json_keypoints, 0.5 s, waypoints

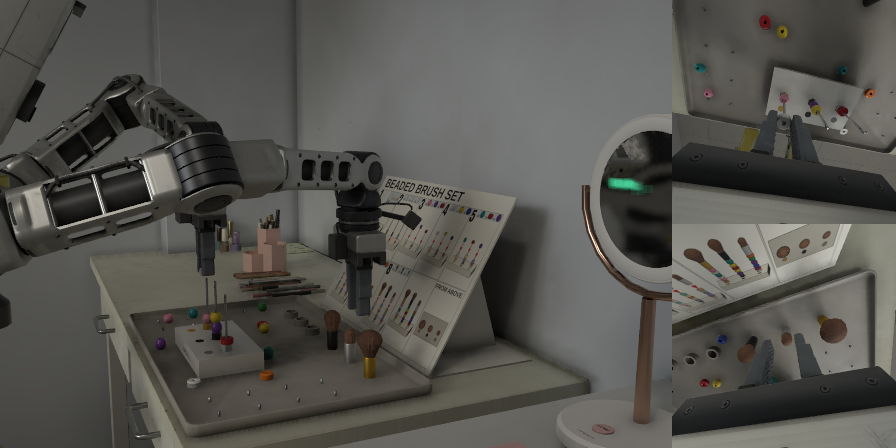R 591 -93 847, 0 0 -100, 2 -100 0, 29. L 374 57 891, 0 0 -100, 11 -99 0, 19. Base. Camera 227 -1116 1147, 30 94 -16, 95 -30 0
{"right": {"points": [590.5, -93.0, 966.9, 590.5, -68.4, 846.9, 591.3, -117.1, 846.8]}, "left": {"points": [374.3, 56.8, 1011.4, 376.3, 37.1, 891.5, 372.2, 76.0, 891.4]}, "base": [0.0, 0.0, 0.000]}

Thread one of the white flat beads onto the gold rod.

{"right": {"points": [582.0, -52.7, 976.4, 587.8, -27.9, 856.6, 588.5, -76.7, 856.5]}, "left": {"points": [374.8, 56.4, 1004.8, 376.3, 40.1, 884.9, 373.0, 72.1, 884.8]}, "base": [-0.3, 0.0, 0.000]}
